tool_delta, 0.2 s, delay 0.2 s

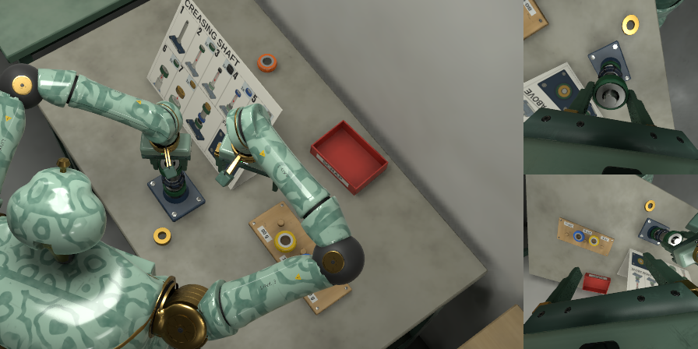R 0 1399 672, 0 100 0, -94 0 35, 110. L -189 1589 791, 0 100 1, -100 0 3, 57. Base. Camera 1760, 2 90 43, 100 -2 0

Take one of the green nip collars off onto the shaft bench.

R500500500 L495506444500500500490 B500500500
